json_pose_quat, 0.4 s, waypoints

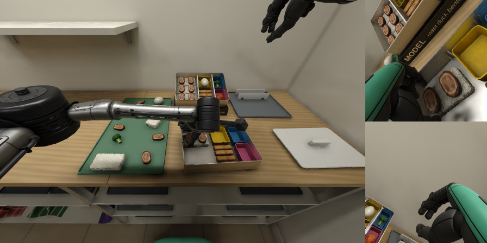R 526 -221 362, 57 0 -82, 82 0 57, 14, tips 15 32 124, 24 62 126, 7 62 125, -10 40 66, -21 40 59. L 463 -30 43, 2 21 -98, -100 0 -2, 38, tips 15 -10 124, 15 -83 125, 6 -43 74, -9 -41 66, -21 -40 59. Base. Head 0 34. Camera 153 -1 402, 74 0 -67, -1 -100 0
{"right": {"position": [0.526, -0.221, 0.362], "rotation": [0.212, 0.676, 0.673, 0.212], "gripper": 0.014, "thumb": [0.015, 0.032, 0.124], "index": [0.024, 0.062, 0.126], "middle": [0.007, 0.062, 0.125], "ring": [-0.010, 0.040, 0.066], "little": [-0.021, 0.040, 0.059]}, "left": {"position": [0.463, -0.030, 0.043], "rotation": [0.080, -0.703, 0.704, 0.068], "gripper": 0.038, "thumb": [0.015, -0.010, 0.124], "index": [0.015, -0.083, 0.125], "middle": [0.006, -0.043, 0.074], "ring": [-0.009, -0.041, 0.066], "little": [-0.021, -0.040, 0.059]}, "base": [0.000, 0.000, 0.000], "head": [-0.006, 0.591]}

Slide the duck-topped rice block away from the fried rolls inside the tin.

{"right": {"gripper": 0.015, "thumb": [0.015, 0.031, 0.125], "middle": [0.007, 0.061, 0.126]}, "left": {"position": [0.463, -0.030, 0.078], "rotation": [0.077, -0.701, 0.706, 0.071], "thumb": [0.015, -0.011, 0.124], "index": [0.015, -0.082, 0.125]}, "head": [-0.005, 0.590]}
